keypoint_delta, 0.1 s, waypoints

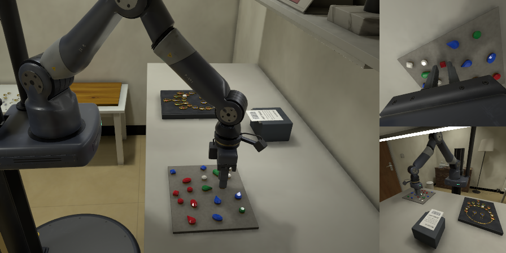R 116 572 677, 0 100 0, -4 0 -100, 24. Base. Camera 1428, 2 51 86, 100 -4 0

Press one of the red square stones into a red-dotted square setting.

R500506499 B500500500
